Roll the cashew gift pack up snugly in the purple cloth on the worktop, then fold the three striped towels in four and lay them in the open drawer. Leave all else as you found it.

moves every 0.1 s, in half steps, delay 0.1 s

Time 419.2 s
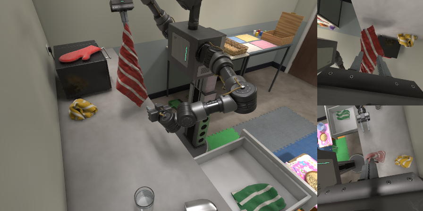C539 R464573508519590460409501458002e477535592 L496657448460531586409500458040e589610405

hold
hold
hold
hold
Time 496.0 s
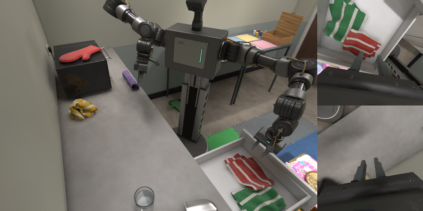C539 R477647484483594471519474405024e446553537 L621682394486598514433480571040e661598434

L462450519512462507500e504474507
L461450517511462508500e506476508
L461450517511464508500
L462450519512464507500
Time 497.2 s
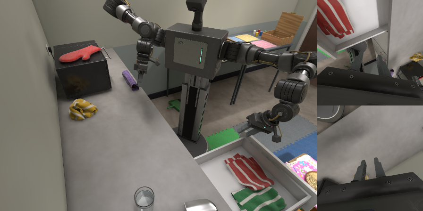C539 R477647484483594471519474405024e446554538 L602661405461587531409458500040e663591437

L478486520527474505500
L478486520527474505500
L478486520527472505500
L478486520528472506500
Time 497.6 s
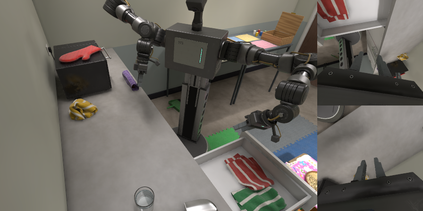C539 R477647484483594471519474405024e446553537 L598658409452579538413458476040e664593437

L478484520528472506500
L478484520527474505500
L478484518527474505500
L478486518528472506500
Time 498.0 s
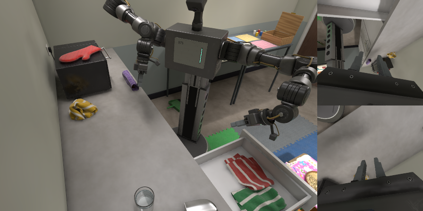C539 R477647484483594471519474405024e446553537 L594656413442570542421462453040e668597438

L478486518528472506500
L478486520529472506500
L477488520529476506500
L471496523531480505500
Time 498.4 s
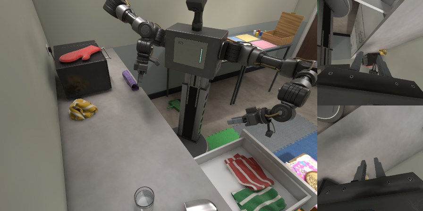C539 R477647484483594471519474405024e446553537 L590653416432560542431469434040e674603441

L467504528534482506500
L463508529535484507500
L463508529535486507500
L469504527532488506500
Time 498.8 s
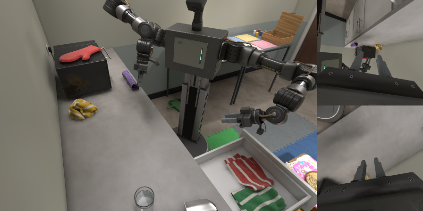C539 R477647484483594471519474405024e446553537 L582653422424546546443486419040e677609443

L476504523527488505500
L482504518520490504500
L486502512513494503500
L492500506508498503500
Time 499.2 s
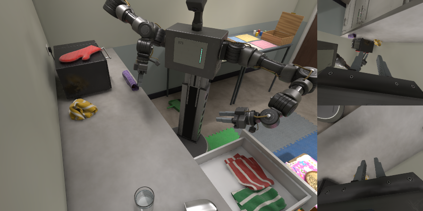C539 R477647484483594471519474405024e446553537 L578654426419536547449499414040e679614445

L496500502
hold
hold
hold
B500500497
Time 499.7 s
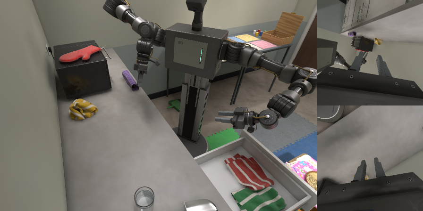C539 R477647484483594471519474405024e446553537 L577654426419534548449500414040e679615445

B500500488
B500500474
R496500502 L496500500 B500500460
B500500449
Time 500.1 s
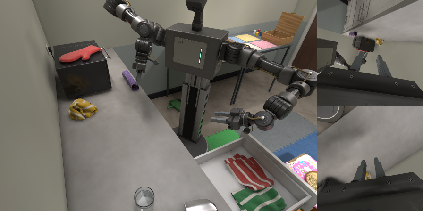C539 R474647489481594472514474404024e445553542 L570655426421533552445500417040e674615441

L493498504 B500500439
R497500504 B500500432
B500500429
B500500428
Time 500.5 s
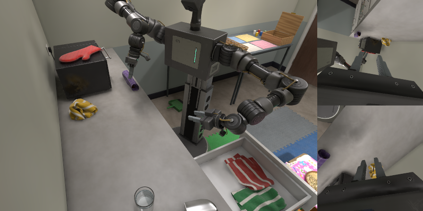C539 R460647509476594476496474404024e443553565 L542654429433534566430500429040e650615424

L500500500 B500500427
B500500429
B500500436
B500500444
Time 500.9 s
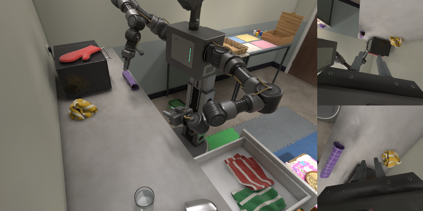C539 R451647535472594481475474407024e446554593 L513654439449534579416500446040e617615410

B500500454
L504500498 B500500467
L505500497 B500500480
R503500496
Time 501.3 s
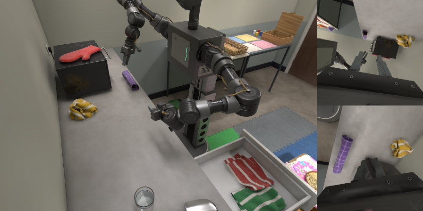C539 R448647551469594485463474411024e451554611 L498654447459534585410500457040e594615405

R502500495
hold
L502500499
hold
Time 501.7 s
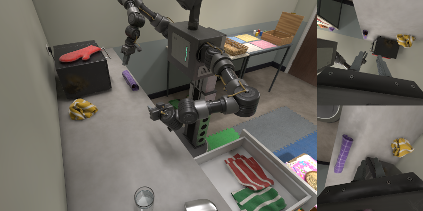C539 R448647550469594485463474411024e452554612 L498655447460534585410500457040e592615405

R499500503
hold
hold
R499500498500500500540
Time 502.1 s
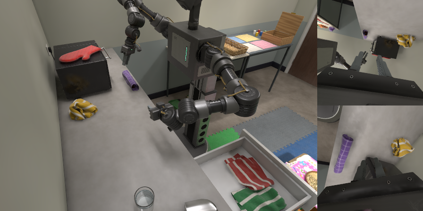C539 R448647551469594485463474411024e452554612 L498654447460534585410500457040e592615405

R494504492502496499540
R486508485504490500540
R476514474505482502540
R467516465507476501534
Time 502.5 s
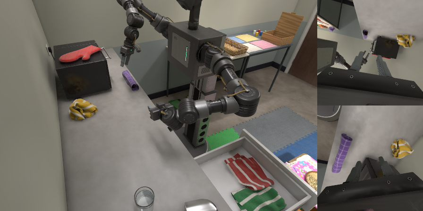C539 R446648549470594486467476409058e451555611 L498654447460534585410500457040e592615405

R457522454510470502500
R449526447512466501500
R447530442513462503500
R446528440513462503500e495526445
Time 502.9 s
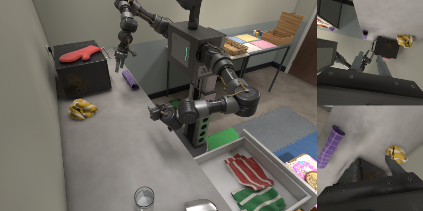C539 R437653539473595486487482402085e448560605 L498654447460534585410500457040e592615405

R447526442513462503500e500522442
R447528442513464503500
R446540444510466502500
R446554449508472503500
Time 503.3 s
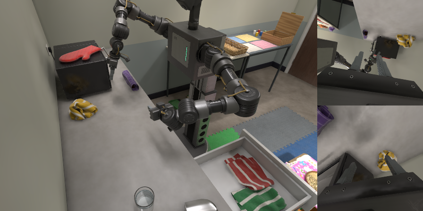C539 R427659527475596488513491401085e447565593 L498654447460534585410500457040e592615405

R445566451506476504500
R447572455504480504500
R449572456504480503500
R449572456504482503500e495578449
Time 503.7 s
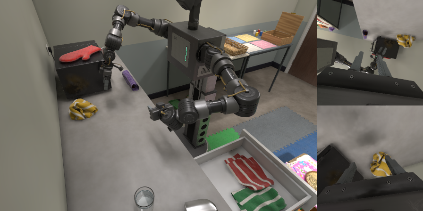C539 R416672518475596489529496404085e446576581 L498655447460534585410500457040e592615405

R447572457504482503500e496590451
R451572459504484503500e504588449
R461570470502488504500e505582460
R472562480502494504500e506572471
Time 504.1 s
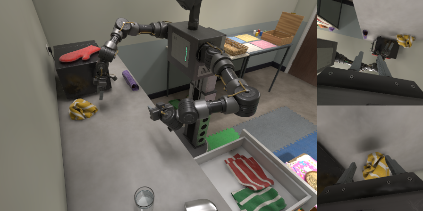C539 R406686509476596489540500408085e446593571 L498655447460534585410500457040e592615405

R484550490501498502500e503556483
R490536494
R493520499
hold
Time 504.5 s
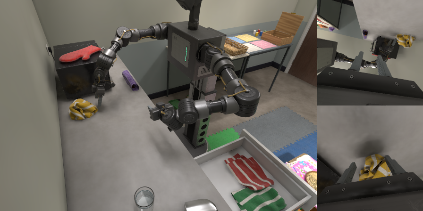C539 R403695507475596489542500409085e447605566 L498654447460534585410500457040e592615405

hold
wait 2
R500502500
R497506499
R496510497
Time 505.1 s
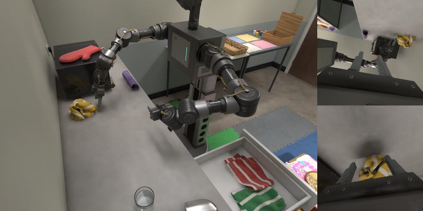C539 R402696507475596489542500409085e447606566 L498654447460534585410500457040e592615405

R494510496
R494510496
R494510496
R494510496
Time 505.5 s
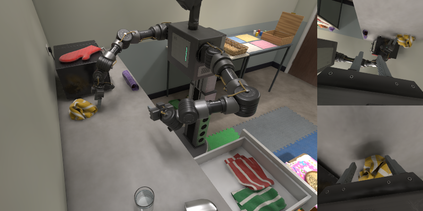C539 R401698507475596489542500409085e448608564 L498655447460534585410500457040e592615405

R495510498
R493510499
R494510496
R494510496
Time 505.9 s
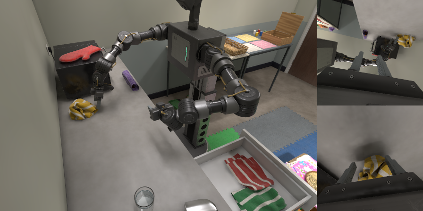C539 R400700506475596489542500409085e449610562 L498654447460534585410500457040e592615405

R494510496
R493510499e506522495
R495510498
R495512498
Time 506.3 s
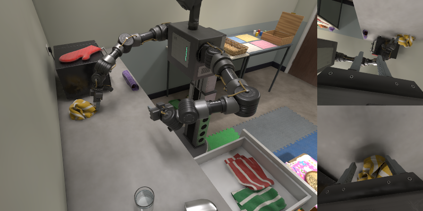C539 R399702505475596489542500409085e450614561 L498654447460534585410500457040e592615405

R494510496
R494510496
R495508498
R496506497
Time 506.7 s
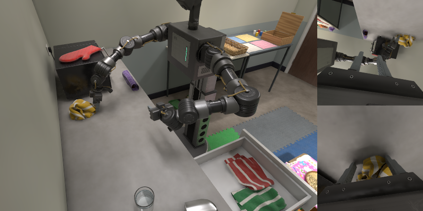C539 R397704505475596489542500409085e452617558 L498655447460534585410500457040e592615405

hold
hold
hold
R501500502500500500492
hold
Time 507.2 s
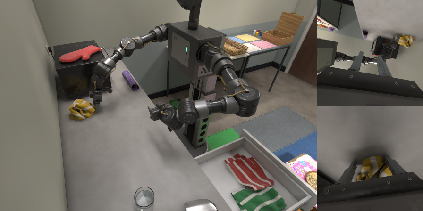C539 R397705504475596489542500409085e453619557 L498655447460534585410500457040e592615405

hold
R498500501500500500492
R498500501500500500492
R500500500500500500492
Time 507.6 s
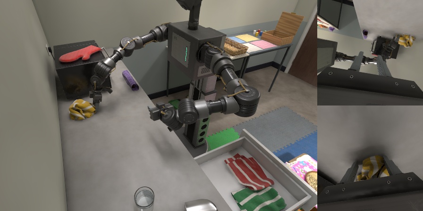C539 R397705505475596489542500409069e453619557 L498654447460534585410500457040e592615405

R502500499498500501492
R500500500498500501492
R499498503500500500492
R500498500500500500492
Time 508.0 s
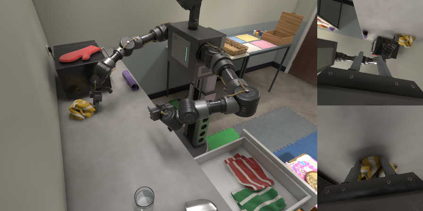C539 R397705504475596488542500409053e453618558 L498655447460534585410500457040e592615405

R502500499500500500492
R500500500500500500492
R500500500500500500492
R500500500500500500492
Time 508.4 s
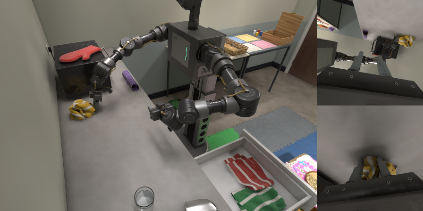C539 R397705504475596489542500409037e453618558 L498655447460534585410500457040e592615405

R500500500500500500492
R501500502500500500492
R501500502500500500492
R500498500500500500492
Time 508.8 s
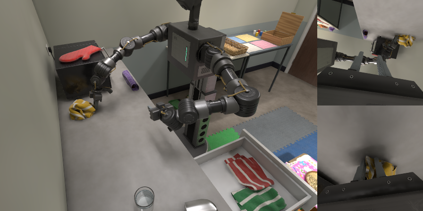C539 R397705504475596489542500409021e453618558 L498655447460534585410500457040e592615405

R500498500500500500492
R500500500500500500493
R500500500500500500495
hold
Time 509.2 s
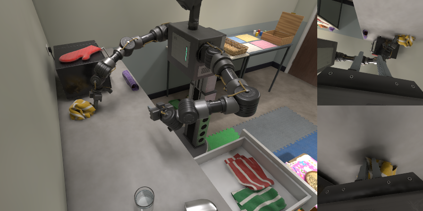C539 R397705504475596489542500409007e453618558 L498655447460534585410500457040e592615405

R501500502500500500497
hold
hold
R500500500
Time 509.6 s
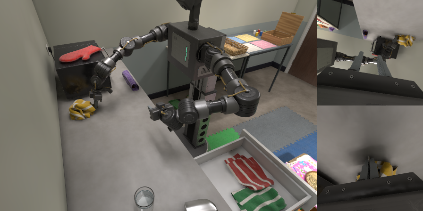C539 R397705505475596489542500409003e453618558 L498654447460534585410500457040e592615405

R500500500500500500497
R500500500
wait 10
R503494501
R508486503
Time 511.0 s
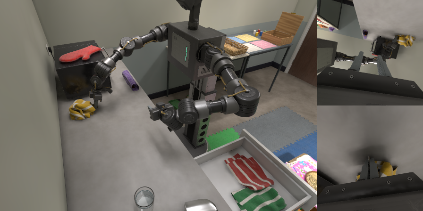C539 R397705504475596489542500409003e453618558 L498654447460534585410500457040e592615405

R513474505501500497500
R518466505
R523458506
R528450506501500497500
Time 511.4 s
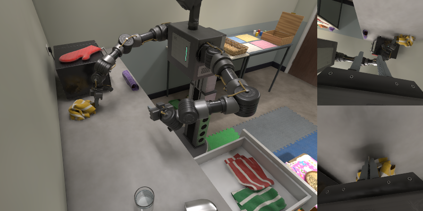C539 R399701505476596489542500409003e451613561 L498655447460534585410500457040e592615405

R533440508
R537434506503500496500
R537430506500500496500
R537428506500498496500
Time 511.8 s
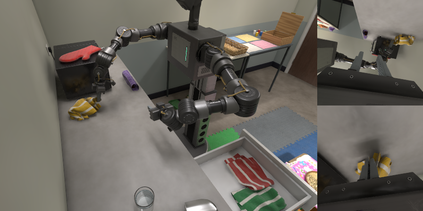C539 R405690506477597489542500409003e447603566 L498655447460534585410500457040e592615405

R534428506499498494500
R531426505499500494500
R529428506496500493500
R531428505496500493500
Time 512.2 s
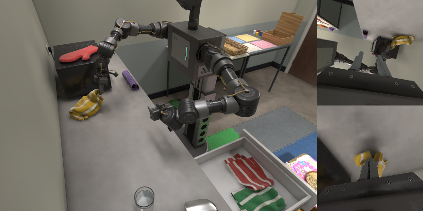C539 R412675507480597489542498409003e446592571 L498654447460534585410500457040e592615405

R531426505
R530426503499500494500
R530426503498500492500e514444515
R532426502496500493500e519436515
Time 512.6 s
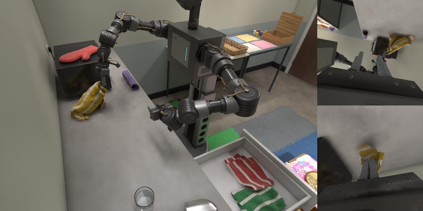C539 R418660508484598487542495409003e447582575 L498654447460534585410500457040e592615405

R533424504496500493500e519440520
R531424505496498493500e516448519
R530426503494498492500e518448522
R532426502493498490500e520446523
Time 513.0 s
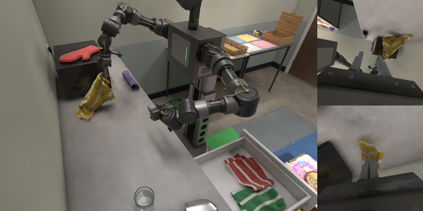C539 R425646508489598484542491410003e450571578 L498654447460534585410500457040e592615405

R532426502493500490500
R532424502493498490500
R532426502493498490500
R531424500492498488500e520460519
